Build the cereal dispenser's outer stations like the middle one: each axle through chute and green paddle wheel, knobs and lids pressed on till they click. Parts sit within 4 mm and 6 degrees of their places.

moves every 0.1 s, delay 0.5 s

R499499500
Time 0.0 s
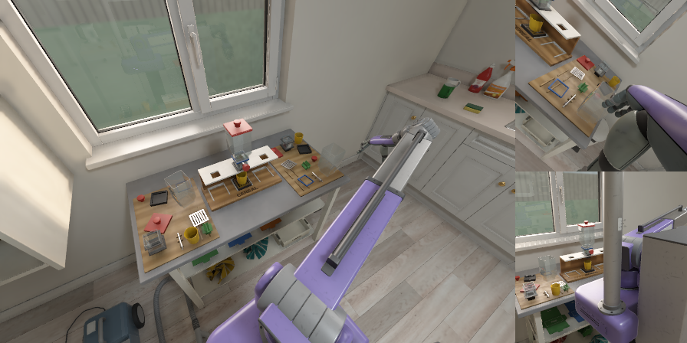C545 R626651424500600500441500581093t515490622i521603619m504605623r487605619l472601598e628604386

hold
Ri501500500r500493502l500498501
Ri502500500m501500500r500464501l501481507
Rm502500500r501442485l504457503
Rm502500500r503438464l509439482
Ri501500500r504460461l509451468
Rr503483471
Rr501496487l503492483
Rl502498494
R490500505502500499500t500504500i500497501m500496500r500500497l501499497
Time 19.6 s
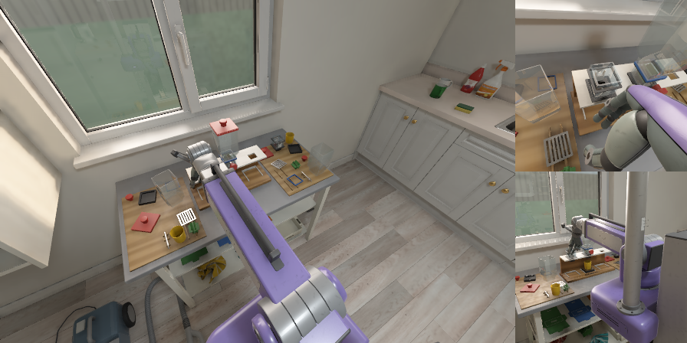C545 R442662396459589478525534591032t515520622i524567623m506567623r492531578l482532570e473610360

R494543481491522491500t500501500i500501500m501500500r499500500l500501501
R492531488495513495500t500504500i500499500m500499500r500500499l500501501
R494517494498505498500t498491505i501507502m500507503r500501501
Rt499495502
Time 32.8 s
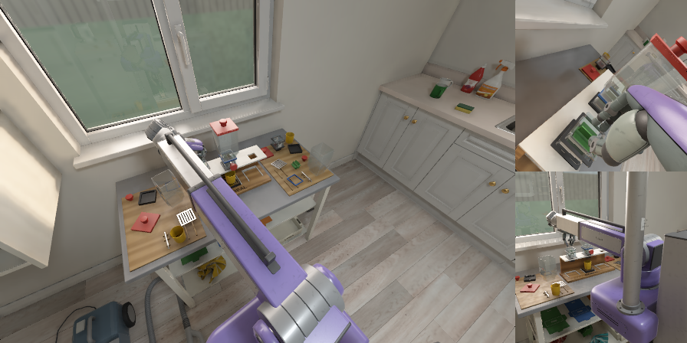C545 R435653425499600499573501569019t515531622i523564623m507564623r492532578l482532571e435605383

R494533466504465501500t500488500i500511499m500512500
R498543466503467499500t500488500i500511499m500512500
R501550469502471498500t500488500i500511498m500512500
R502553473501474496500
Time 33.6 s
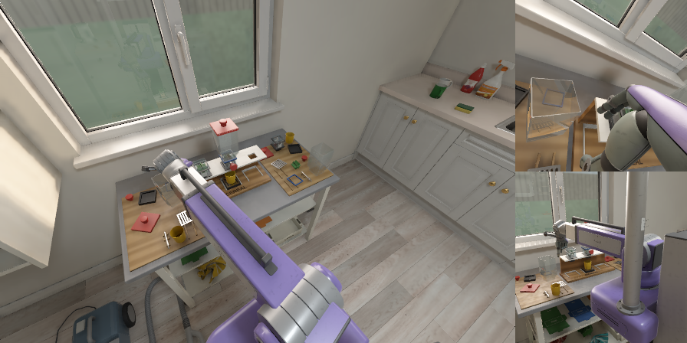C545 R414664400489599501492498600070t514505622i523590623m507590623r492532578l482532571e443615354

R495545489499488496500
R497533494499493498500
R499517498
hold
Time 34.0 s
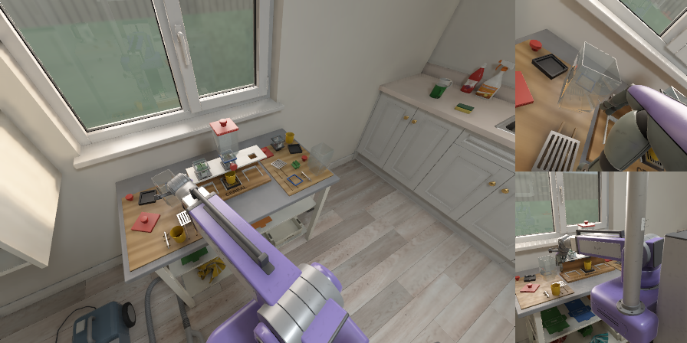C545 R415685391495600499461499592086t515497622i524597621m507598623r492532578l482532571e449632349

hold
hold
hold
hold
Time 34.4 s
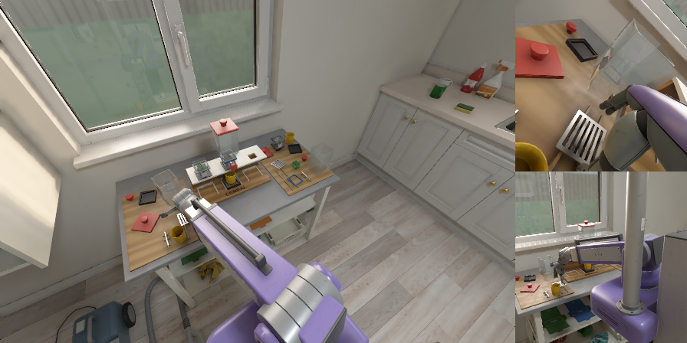C545 R413703386501600498446502584086t515497622i524597621m507598623r492532578l482532571e447646348

R500499500
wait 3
R501505500501500500500
R501511500502500501500
R501513500502500501500
R502510500
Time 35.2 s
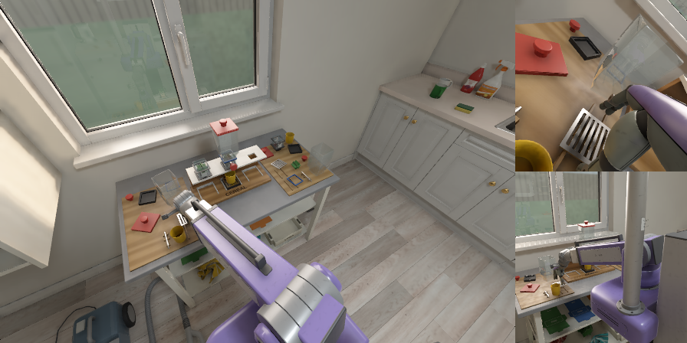C545 R412705386501600498445502584086t515497622i524597621m507598623r492532578l482532571e447647348

R502505499
R501502500
hold
hold
hold
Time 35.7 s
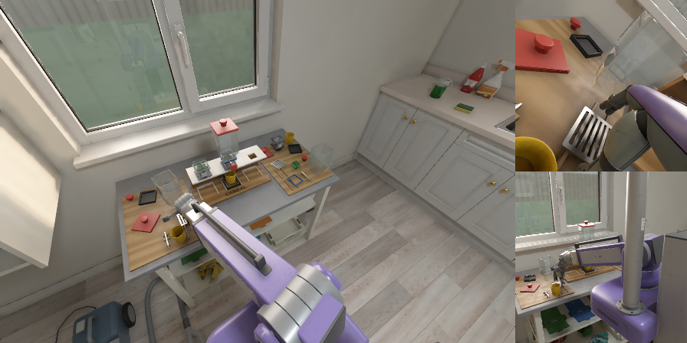C545 R412709386500600500445500584086t515497622i524597621m507598623r492532578l482532571e447651348

Rt500503500i500497501m500498500
Rt500505500i500495501m500496500
hold
Rt500504500i500496501m500496500
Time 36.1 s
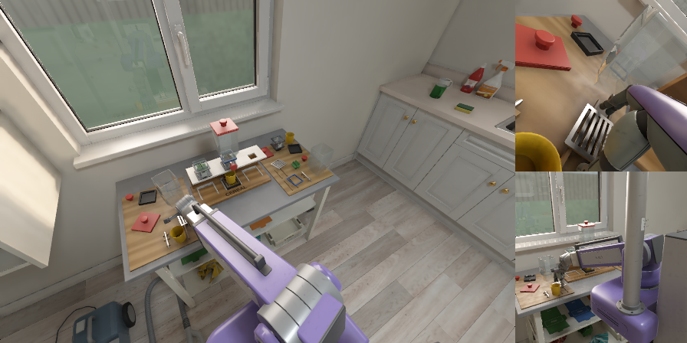C545 R412710386500600500445500584086t515497622i524597621m507598623r492532578l482532571e447652348

Rt500504500i500496501m500496500
Ri500494501m500496500
Rt500503500i500493501m500496500
Rt500503500i500495500m500496500
Rt500499500i500501500m500495500
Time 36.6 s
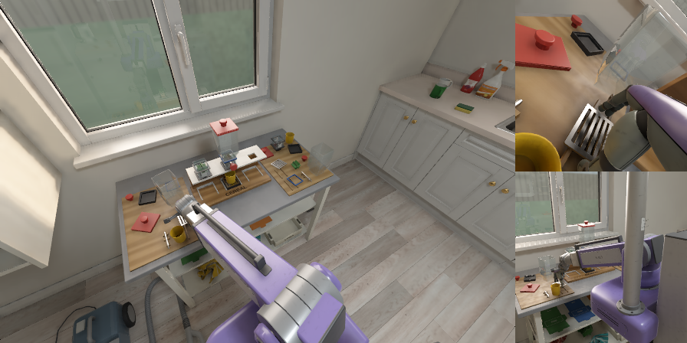C545 R412710386500600500445500584078t515501622i523593622m507595623r492532578l482532571e447652348

Rm500495500
Rm500495500
Rt501507500i500496500m500498499r500500499l500500499
Rt501513500i500492501m500497500r500499496l501499497
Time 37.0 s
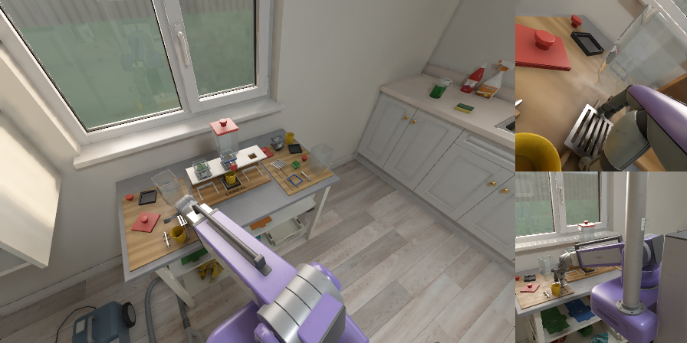C545 R412710386500600500445500584070t515504622i524588623m507590623r492532578l482532571e447652348

Rt501519499i500491500m500494499l502499496
Rt500514499i499493500r500499496
Rt500507500i499495500m500496499r500499496l502499496
Rr500499496
R501502500t501505500i500495500m500496500r500499496l500500497
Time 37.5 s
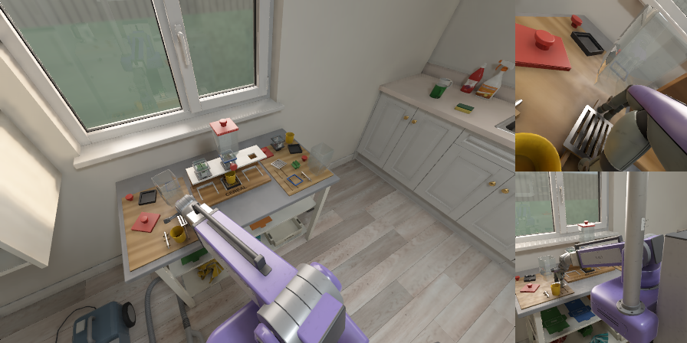C545 R412710386500600500445500584069t515503622i524588623m507586623r492532578l482532570e447652348

Rt501507500i500494500m500495500r500499496
Rt501509499i500493500r500499496l500500498
R501502500t501510499m499496500r500499496l501500498
Rt501510499i500496500m499496500r500500496l501500498
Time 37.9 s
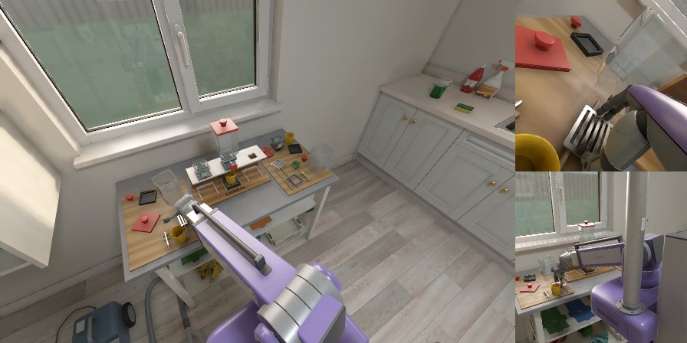C545 R421710390500600500446500584058t515511622i523584623m507584622r492530574l483531566e455652351

Rt501512499i500496500m499495500l501500498
Rr500500496l501500498
hold
hold
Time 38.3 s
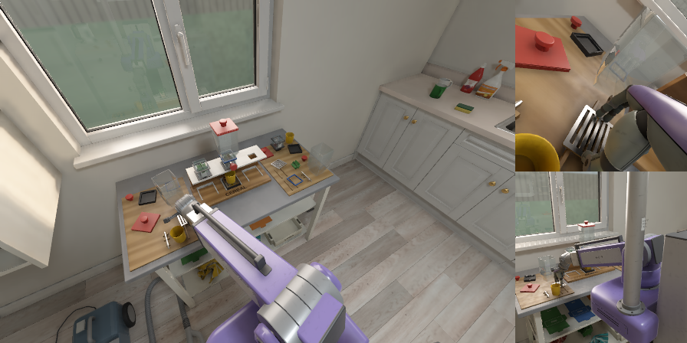C545 R421710390500600500446500584054t515512622i523580623m507581622r492529570l483531562e456652351

R501497500t501512498m500495499r499500497l500500499
R501493500
R500486500
R499481499501501501500
R489472494502503503500
R477467488502505505500
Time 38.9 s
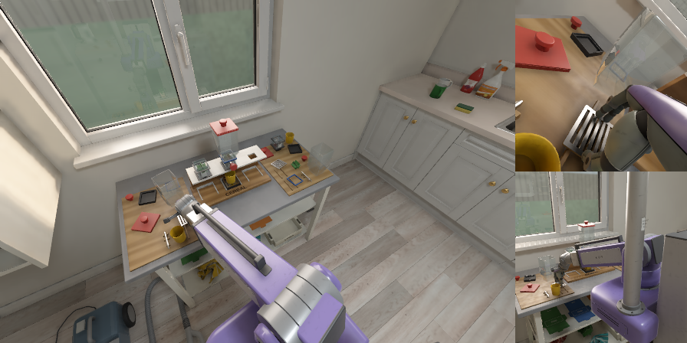C545 R421710389500600500446500584053t515513622i523579623m506581623r493529566l483530558e456652351

R464473478500509503500
R455485470498511500500
R452494464496514495500
R453497463496515493500
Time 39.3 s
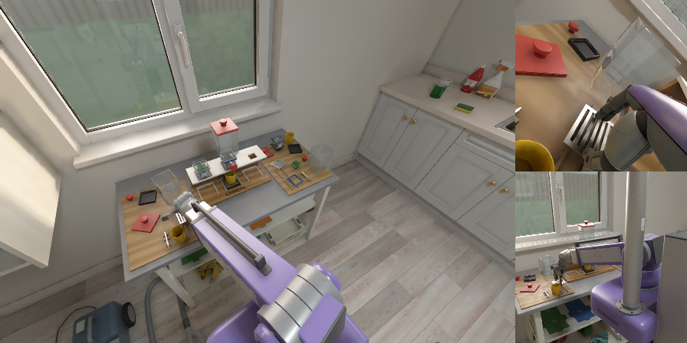C545 R412703386499600500446499584050t515515622i523576623m506584623r492528564l483531557e448648347

R463497467497513492500
R473497474499510494500
R486497486500506496500
hold
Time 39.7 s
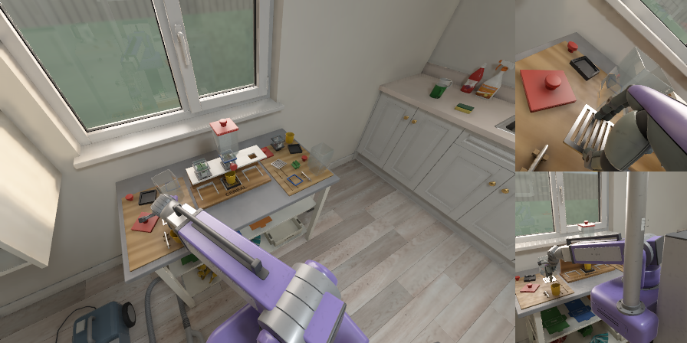C545 R403696378499600499459500591050t515516622i523575623m506584623r492528564l483531557e439641340

R500499499499500500500
hold
hold
hold
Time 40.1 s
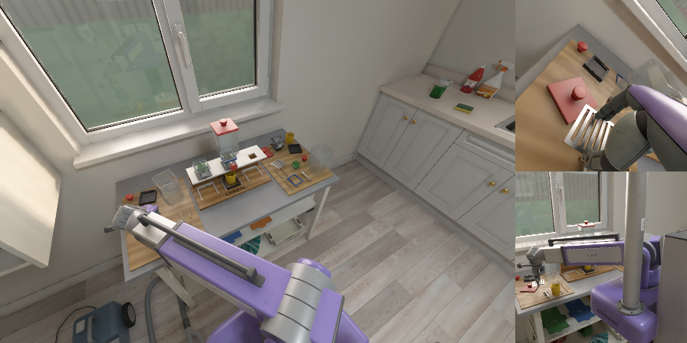C545 R384694365507600497473504596050t515516622i523575623m506584623r492528564l483531557e415638330

hold
hold
R502500501
hold
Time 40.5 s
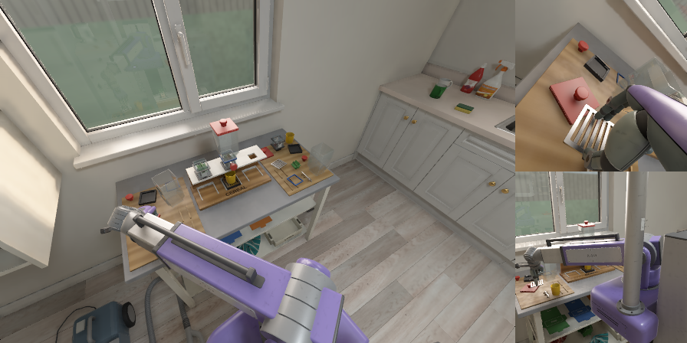C545 R383694364507600497474505596050t515516622i523575623m506584623r492528564l483531557e413638328

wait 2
B501500500
B508499500
B522497500
B536495500
B546494500
B548494500
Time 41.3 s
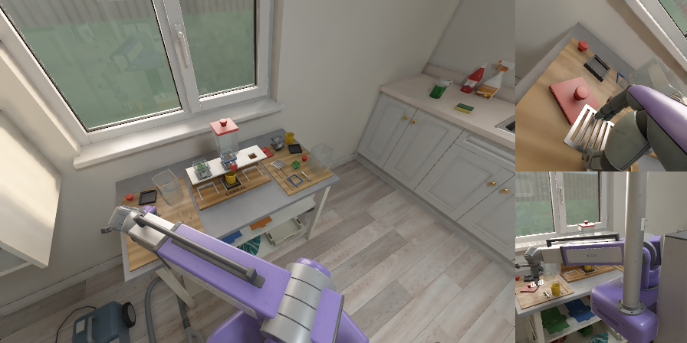C545 R383694364507600497473505596050t515516622i523575623m506584623r492528564l483531557e413638329

B543495500
B533496500
B518498500
R502497498
